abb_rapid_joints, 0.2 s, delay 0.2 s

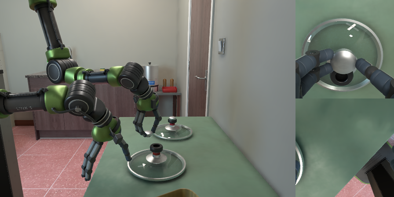R joints -14 -6 99 25 -61 138, 457 -82 94, -1 0 -100, -64 -77 0, 126, tips 0 -75 145, 12 74 146, -12 74 146. L joints -18 8 88 -36 -79 -115, 543 135 124, -1 1 -100, 70 71 0, 31, tips 0 24 146, 12 -24 147, -12 -24 147. Torso joints 774. Base. Camera 685 -646 447, -17 96 -23, 98 18 -1
T_ROB_R: MoveAbsJ [-14.4,-6.0,98.9,25.4,-61.4,138.2], vmax, fine, tool0;
T_ROB_R: g_MoveTo 126.1;
T_ROB_R: Set_thumb [0.0,-74.9,145.4];
T_ROB_R: Set_index [11.5,73.9,146.4];
T_ROB_R: Set_middle [-11.5,73.8,146.4];
T_ROB_L: MoveAbsJ [-18.4,8.1,87.9,-36.3,-78.6,-114.6], vmax, fine, tool0;
T_ROB_L: g_MoveTo 30.6;
T_ROB_L: Set_thumb [0.0,23.8,145.5];
T_ROB_L: Set_index [11.5,-23.8,146.5];
T_ROB_L: Set_middle [-11.5,-24.0,146.7];
Set_torso [773.8];
Set_base [0.0,0.0,0.0];

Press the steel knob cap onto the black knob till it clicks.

T_ROB_R: MoveAbsJ [-14.4,-6.1,99.0,25.4,-61.4,138.2], vmax, fine, tool0;
T_ROB_R: Set_thumb [0.0,-74.6,145.1];
T_ROB_R: Set_middle [-11.5,73.6,146.4];
T_ROB_L: MoveAbsJ [-21.3,16.0,75.5,-38.2,-77.1,-108.4], vmax, fine, tool0;
T_ROB_L: g_MoveTo 15.8;
T_ROB_L: Set_thumb [0.0,14.8,142.4];
T_ROB_L: Set_index [11.5,-16.2,144.6];
T_ROB_L: Set_middle [-11.5,-17.1,145.3];
Set_base [-0.1,0.0,0.0];
